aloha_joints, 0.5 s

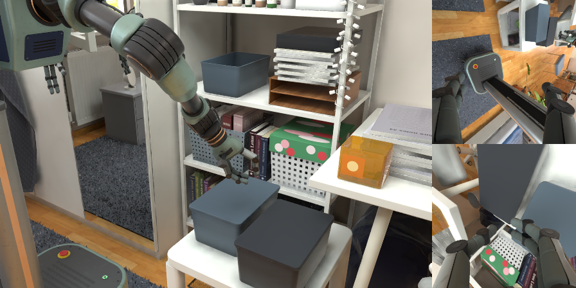R joints -48 74 105 7 -45 -55, 343 -601 736, 41 -45 -79, -24 78 -57, 23, tips 0 -21 145, 12 19 147, -12 19 147. L joints -7 55 125 -87 92 -69, 326 231 909, -16 -60 -79, -17 -77 62, 126, tips 0 75 145, 12 -74 147, -12 -74 147. Torso joints 665. Camera -585 -1107 1282, 76 51 -39, 56 -83 -1
[-0.124, 0.958, 2.183, -1.513, 1.602, -1.211, 1.00, 0.000, 0.075, 0.145, 0.012, -0.074, 0.147, -0.012, -0.074, 0.147, -0.833, 1.287, 1.832, 0.124, -0.788, -0.953, 0.18, 0.000, -0.021, 0.145, 0.012, 0.019, 0.147, -0.012, 0.019, 0.147, 0.665]

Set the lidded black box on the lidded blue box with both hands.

[-0.123, 0.956, 2.182, -1.514, 1.604, -1.211, 1.00, 0.000, 0.075, 0.145, 0.012, -0.074, 0.147, -0.012, -0.074, 0.147, -0.744, 1.176, 1.742, 0.490, -0.969, -1.149, 0.18, 0.000, -0.021, 0.145, 0.012, 0.020, 0.147, -0.012, 0.020, 0.147, 0.665]
